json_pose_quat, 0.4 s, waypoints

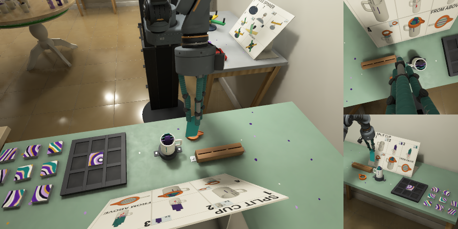R 723 -8 1042, 37 0 -93, 47 -86 19, 24. Camera 1018 -137 1427, -63 12 -76, 19 98 0
{"arm": {"position": [0.723, -0.008, 1.042], "rotation": [0.048, 0.947, 0.257, 0.185], "gripper": 0.024}}

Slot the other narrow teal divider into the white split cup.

{"arm": {"position": [0.711, -0.085, 1.037], "rotation": [0.048, 0.948, 0.257, 0.183], "gripper": 0.018}}
